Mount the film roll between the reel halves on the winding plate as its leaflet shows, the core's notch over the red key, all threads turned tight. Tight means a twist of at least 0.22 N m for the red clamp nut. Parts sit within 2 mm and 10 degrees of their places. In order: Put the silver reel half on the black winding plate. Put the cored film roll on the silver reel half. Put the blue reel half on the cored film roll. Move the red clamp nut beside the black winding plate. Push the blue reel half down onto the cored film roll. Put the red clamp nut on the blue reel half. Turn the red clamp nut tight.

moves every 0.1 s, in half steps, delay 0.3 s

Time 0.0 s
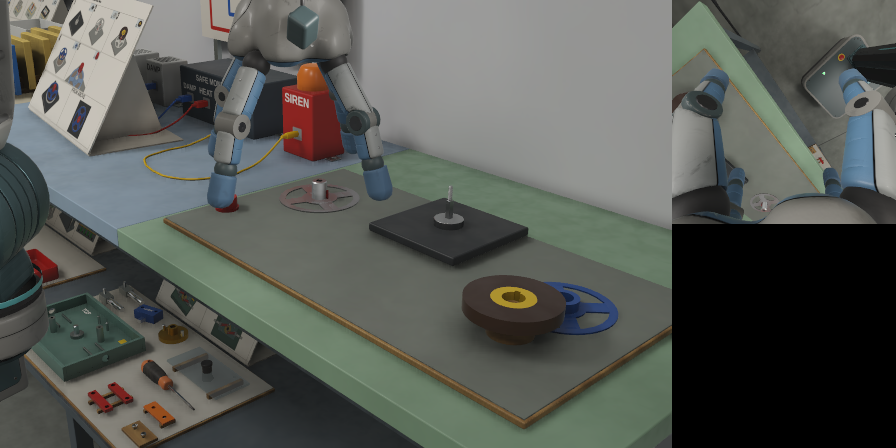C522 R487553422500600500420500560161t500407658i593500658m500593658r407500658e420496414

hold
E510500
E535500
E567500
E592500
E599500
E585500
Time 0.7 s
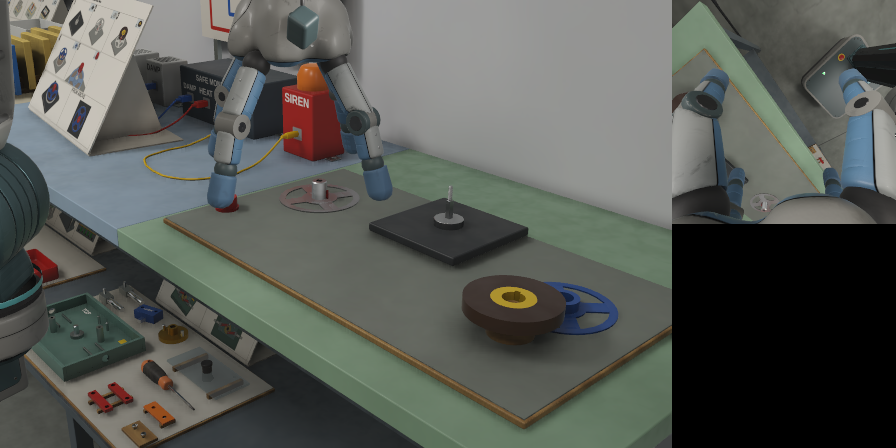C522 R487553422500600500420500560161t500407658i593500658m500593658r407500658e420496414

E555500
hold
hold
hold
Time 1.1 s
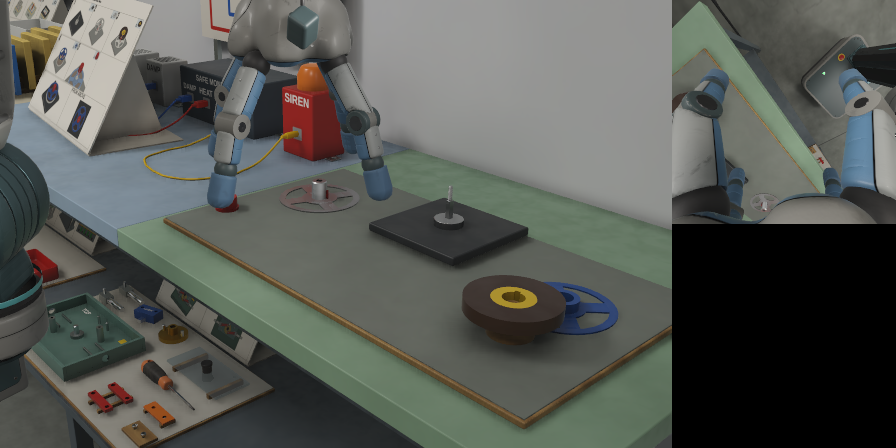C522 R487553422500600500420500560161t500407658i593500658m500593658r407500658e420496414

hold
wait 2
B501500499
B509500493
B523500482
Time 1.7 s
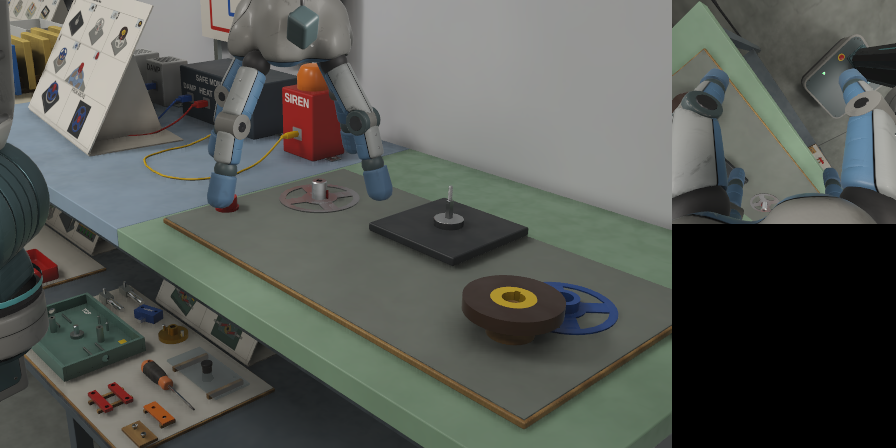C522 R487553422500600500420500560161t500407658i593500658m500593658r407500658e420496414

B537499470
R503502503 B548498462
B553498458
B553498460
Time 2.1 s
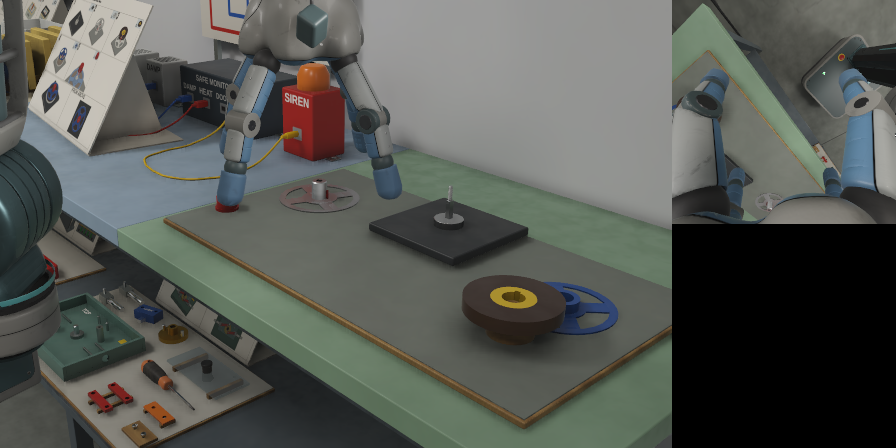C522 R492552423500600500423500564161t500407658i593500658m500593658r407500658e425496419

B547498464
B536499473
B521500486
R498498499
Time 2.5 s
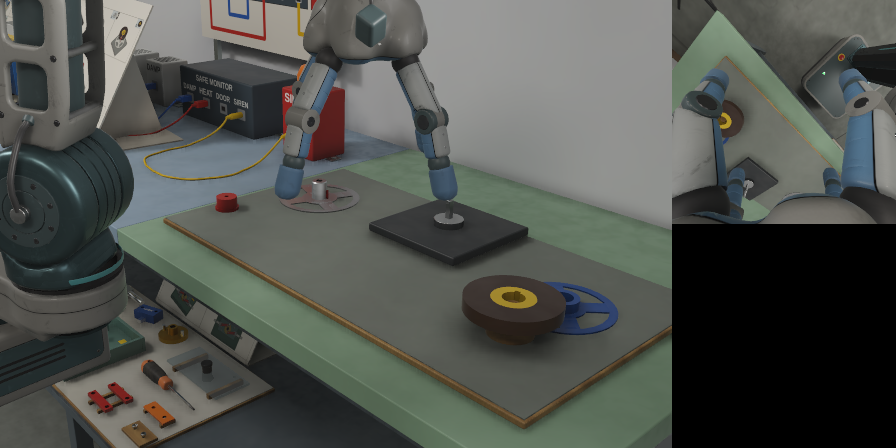C522 R506553425500600500432500573161t500407658i593500658m500593658r407500658e438496429

hold
hold
hold
R500504517t500504500i496500500m500496500r504500500e510504465
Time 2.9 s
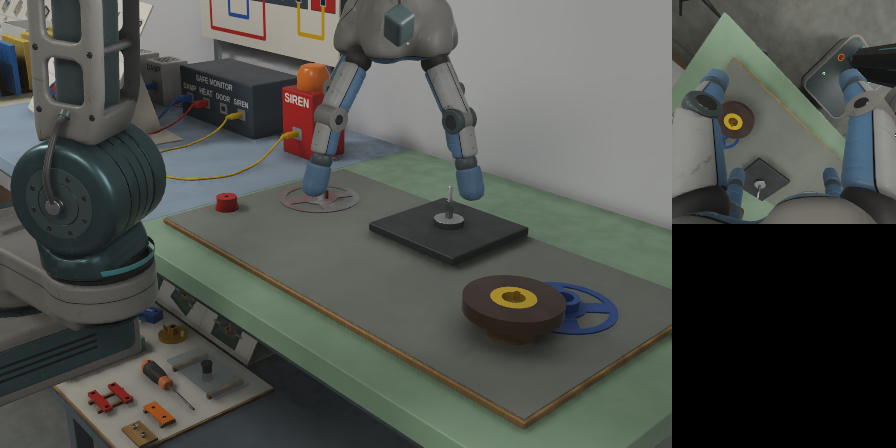C522 R509552426500600500434500575161t500407658i593500658m500593658r407500658e442496431

R495510531500502500500t500512500i488500500m500488500r512500500e517510446
R492518546500504500500t500512500
R490524566502504501500t500511499i489500499m500489499r511500499
R486528581503506500500t500511499i490500499m500490499r510500499
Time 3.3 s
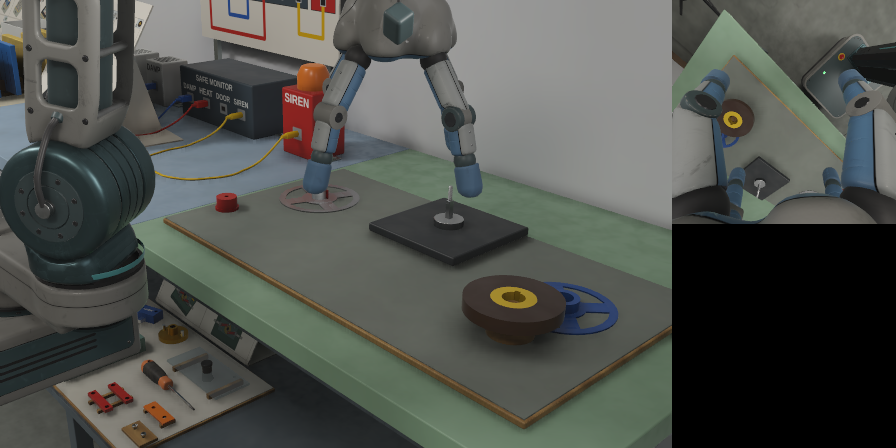C522 R509553428500600499434500575161t500409658i591500658m500591658r409500658e443497429

R485534597503508500500t500512500i489500500m500489500r511500500
R481538612502510501500t500513500i488500500m500488500r512500500
R482540625502510501500t500513500i488500500m500488500r512500500
R482540625503510500500t500512500i488500500m500488500r512500500
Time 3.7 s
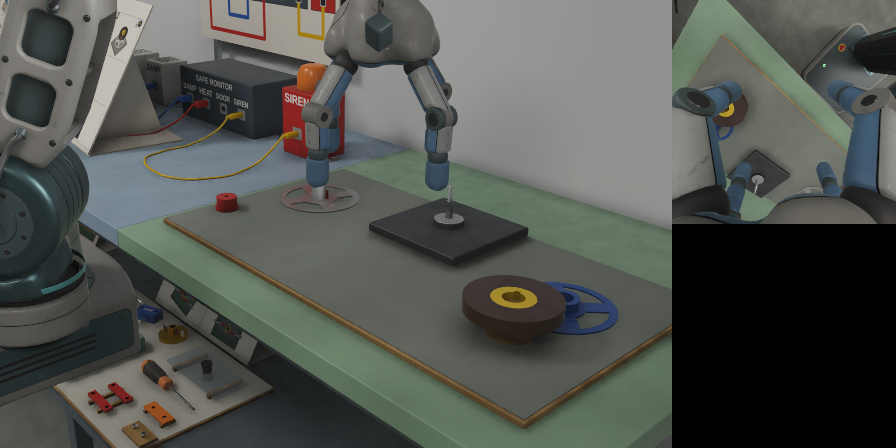C522 R506558445500600499437501578129t500427657i575500657m500575657r425500657e447503423

R480540621503512500500t500512500i488500500m500488500r512500500
R482540622502512501500t500512500i488500500m500488500r512500500
R483540623502510501500t500512500i488500500m500488500r512500500
R482538622503510500500t500512500i488500500m500488500r512500500
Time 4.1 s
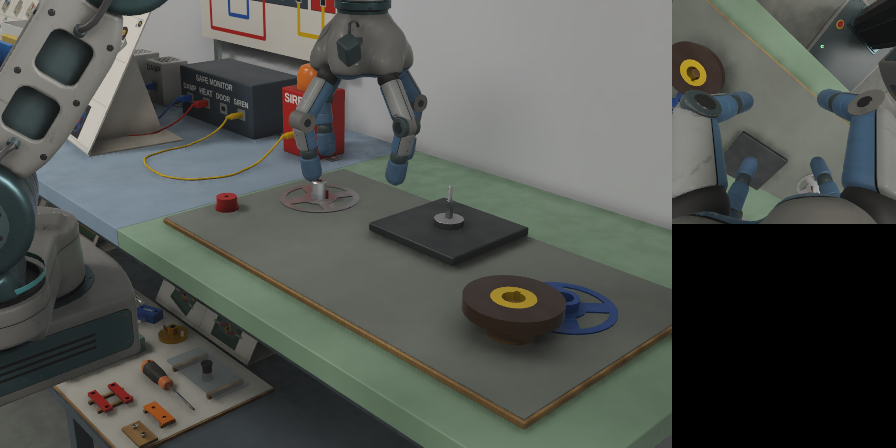C522 R502567470500600499444501583099t500443657i561500657m500561658r439500658e451511434

R482536622501512498500t500510500i488500500m500488500r512500500
R482536622501512498500t500505500i489500500m500489500r511500500
R483538623501510498500t500503500i495500500m500495500r505500500
R483538620501510498500
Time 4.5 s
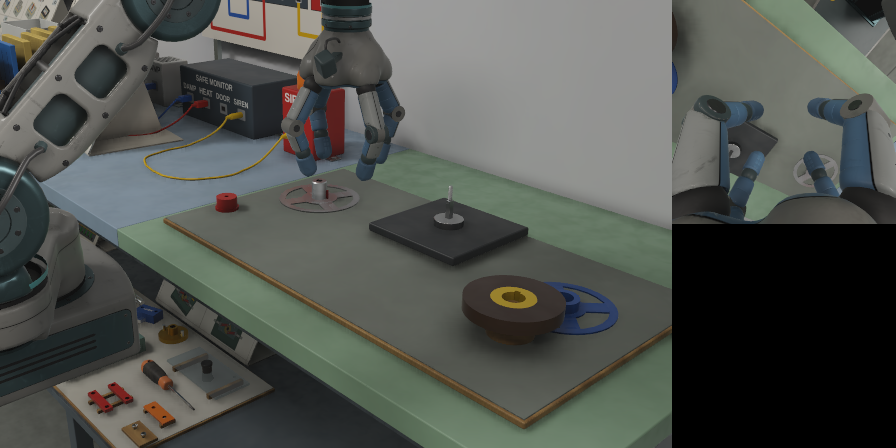C522 R498575496500600499451500587070t500458657i547500658m500547658r453500658e456518448

R483538620501510498500t500506499i493500498m500493498r507500498
R484540619503512500500t500501499i497500499m500497499r503500499
R486542613503510500500t500499500i499500500m500499500r501500500
R487542601501508498500
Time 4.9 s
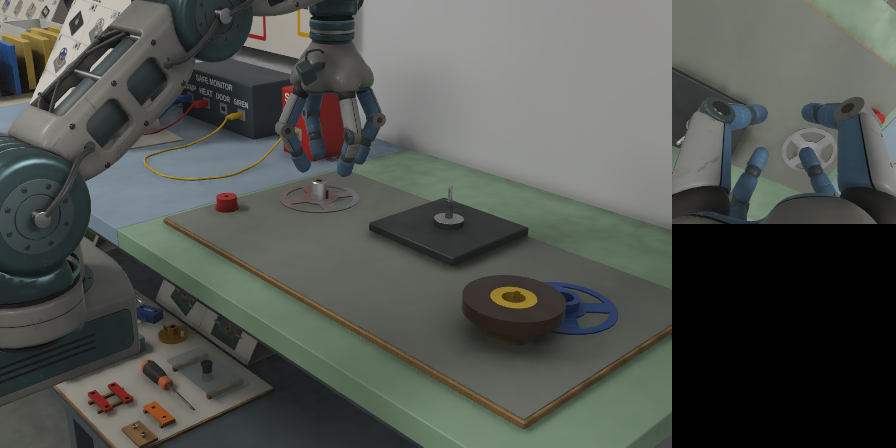C522 R494583522500600499458501591060t500462657i541500657m500541657r459500657e461526464

R490538579501506498500
R493532554
R499520526
hold
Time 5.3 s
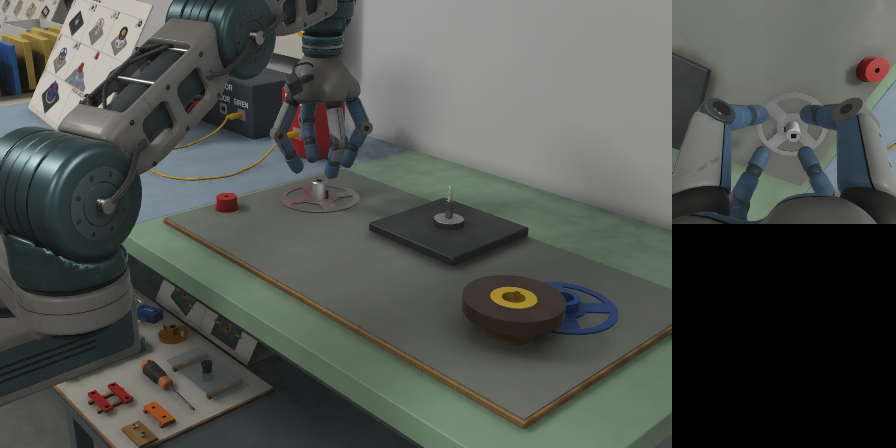C522 R491592543499600499464500593059t500461657i539500657m500539657r461500657e465535480

hold
hold
hold
R500508500t500504500i496500500m500496500r504500500
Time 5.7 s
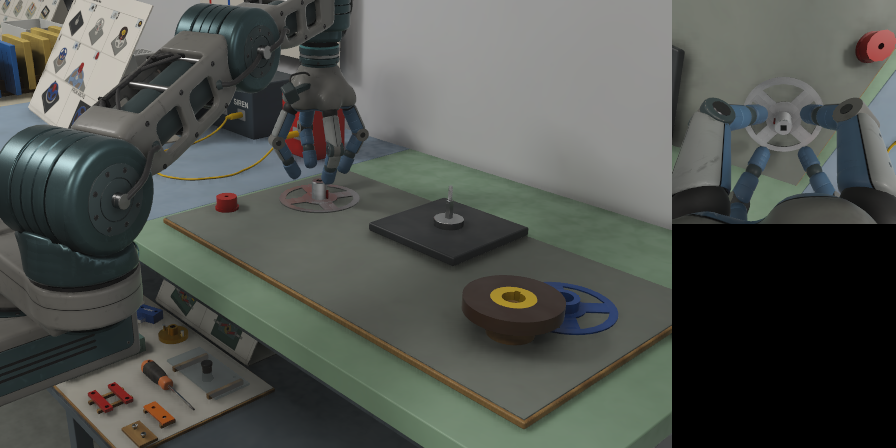C522 R490594546500600500465500594060t500461657i539500657m500539657r461500657e465538482

R500518500
R500526500t500504500i496500500m500495500r505500500
R500526500t500504500i496500500m500496500r504500500
R498522499t500501500i499500500m500499500r501500500
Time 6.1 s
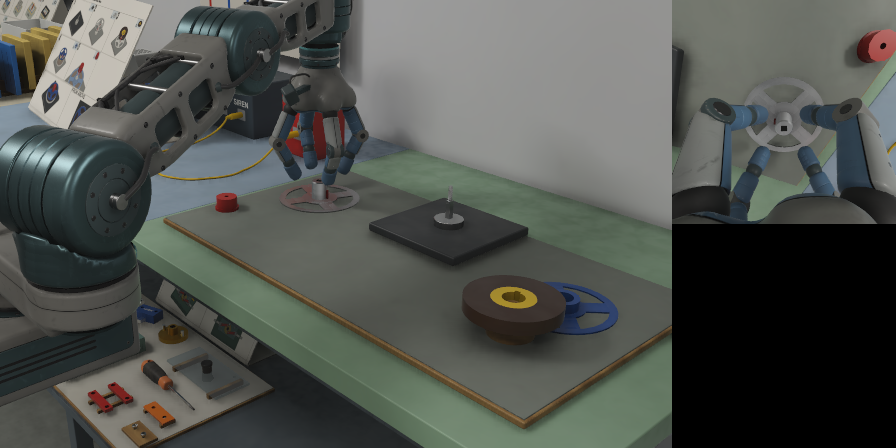C522 R490596546500600500465500593054t500464657i537500657m500537657r463500657e465540482

R500514500t500505499i492500498m500492498r508500498
Rt500502500i497500500m500498500r502500500
R500502500t500506498i491500497m500491497r509500497
Rt500499501i502500501m500502501r498500501
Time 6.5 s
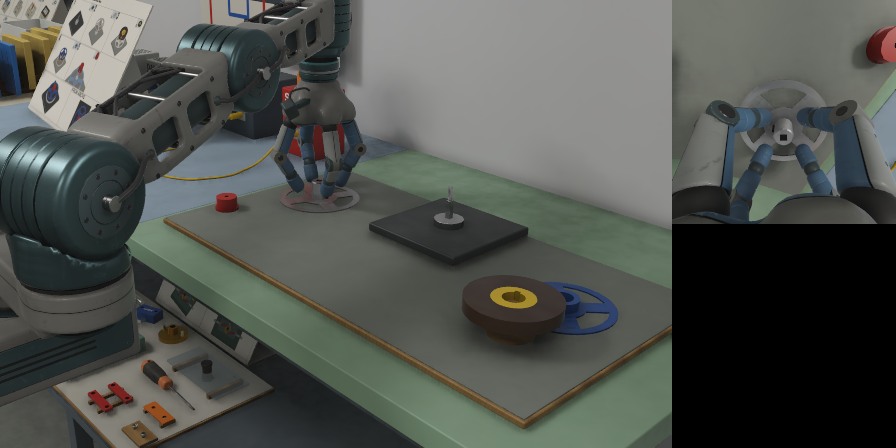C522 R490601546500600500465500594047t500467657i533500657m500533657r467500657e465544483

R500500500t500504499i494500498m500494498r506500498
Rt500498502i503500502m500503502r497500502
Rt500503500i498500501m500498501r502500501
Rt500503501i499500502
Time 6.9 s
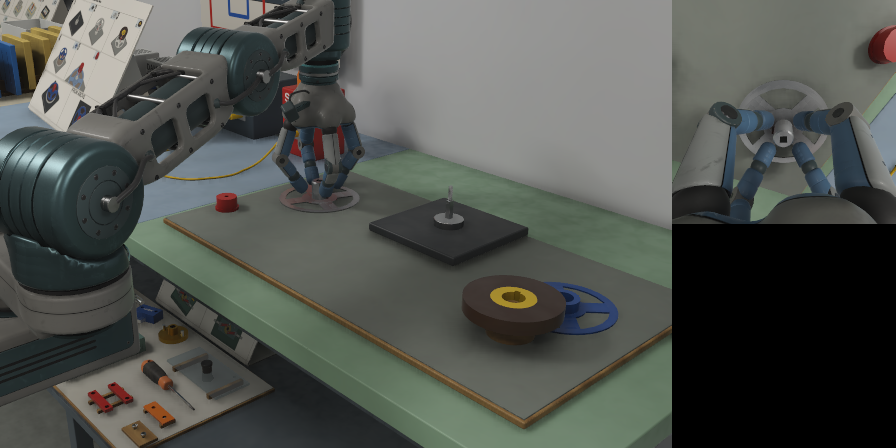C522 R490601546500600500465500594040t500470657i529500656m500529656r471500656e465545482

Rt500505500i497500501m500497501r503500501
Rt500504500i496500500m500496500r504500500
Rt500505500i495500500m500496500r504500500
Rt500505500i495500500m500495500r505500500
Rt500505500i495500500m500496500r504500500
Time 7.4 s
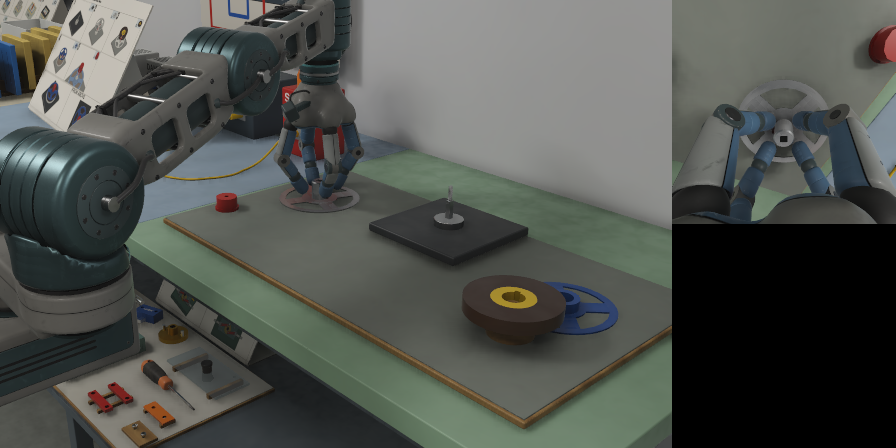C522 R490601546500600500465500594033t500474657i527500658m500527657r473500657e465545483

Rt500505500i495500500m500495500r505500500
Rt500499500i495500500m500495500r505500500
Ri499500500m500501500r505500500
Rt500506497i492500496m500492496r507500496
